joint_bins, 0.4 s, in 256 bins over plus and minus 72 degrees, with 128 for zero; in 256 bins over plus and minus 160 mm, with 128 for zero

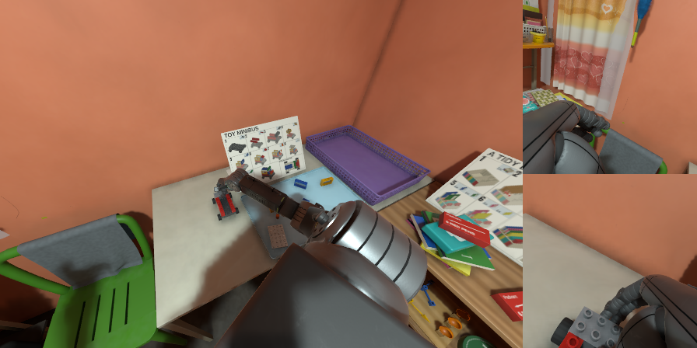R joints 17 33 -13 81 26 -50 39, 587 -343 800, 16 25 -95, 91 -42 4, 25, tips 13 20 104, 20 58 105, 6 58 105, -9 36 47, -18 35 43. L joints -23 68 55 128 89 -65 68, 425 346 1199, 35 -72 -59, -90 -43 -1, 81, tips 13 10 103, 18 -89 104, 3 -89 105, -11 -90 102, -24 -88 86. Torso joints 753. Base. Head -50 44. Camera 102 -61 1428, 47 -55 -69, -76 -65 0

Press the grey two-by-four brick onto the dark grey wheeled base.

128 128 128 127 128 130 128 33 128 128 128 128 128 127 128 128 128 128 128 128 128 128 128 128 128 128 128 128 128 128 255 128 128 128 128 128 128 128 128 128 128 128 128 128 128 128 128 128 128 128 128 128
